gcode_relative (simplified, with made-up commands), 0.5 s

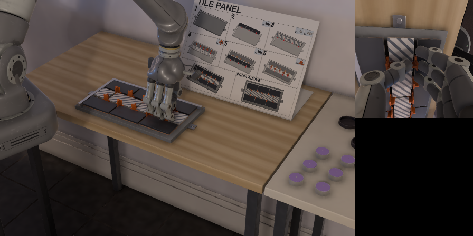R 502 -44 48, -15 -6 -99, -92 -37 16, 9, tips 0 -15 175, 30 11 177, 0 17 179, -30 11 177. Base. Camera -239 -1129 906, 49 67 -56, 80 -60 -2

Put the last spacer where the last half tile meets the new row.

G91 G1 X0.0 Y0.0 Z0.0 A0.0 B0.0 C0.0 S13.8
M100 (thumb) 0.0 -7.7 1.9
M100 (index) 0.0 3.3 -0.2
M100 (middle) 0.0 9.8 1.9
M100 (ring) 0.0 3.3 0.0
